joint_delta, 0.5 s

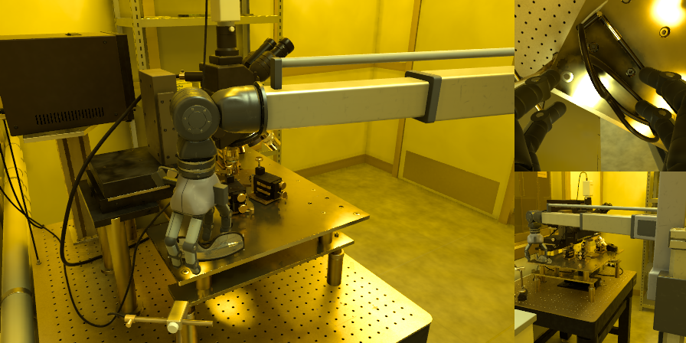R joints -75 257 267 -2 -89 131, 316 971 1016, 3 1 -100, 57 -82 1, 74, tips 18 -45 147, 18 45 147, -18 44 146, -18 -45 147. Torso joints 932. Camera -242 1179 1406, 80 -46 -38, -51 -86 -1

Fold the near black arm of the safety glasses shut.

R506499499503504494501t500500500i500500500m500501501r500500500
